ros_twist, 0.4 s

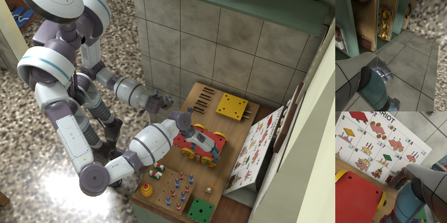R 710 -165 982, 5 -6 -100, 98 -21 6, 88, tips 21 5 153, 34 112 155, 9 114 154. L 331 275 711, -44 83 -34, -71 -9 70, 56, tips 22 -19 153, 30 -96 155, 6 -96 154. Base. Camera 835 -949 2585, -19 50 -84, 95 31 -3

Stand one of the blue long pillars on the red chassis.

right_twist: {linear: {x: -0.058, y: -0.225, z: 0.044}, angular: {x: 0.11, y: 0.10, z: 0.14}}
right_gripper: {position: 0.056}
right_thumb: {thumb_x: -0.001, thumb_y: 0.034, thumb_z: 0.000}
right_index: {index_x: 0.000, index_y: -0.034, index_z: 0.000}
right_middle: {middle_x: 0.000, middle_y: -0.035, middle_z: 0.000}
left_twist: {linear: {x: 0.000, y: 0.000, z: 0.000}, angular: {x: 0.00, y: 0.00, z: 0.00}}
left_gripper: {position: 0.056}
left_thumb: {thumb_x: 0.000, thumb_y: 0.000, thumb_z: 0.000}
left_index: {index_x: 0.000, index_y: 0.000, index_z: 0.000}
left_middle: {middle_x: 0.000, middle_y: 0.000, middle_z: 0.000}
cmd_vel: {linear: {x: 0.000, y: 0.000}, angular: {z: 0.000}}
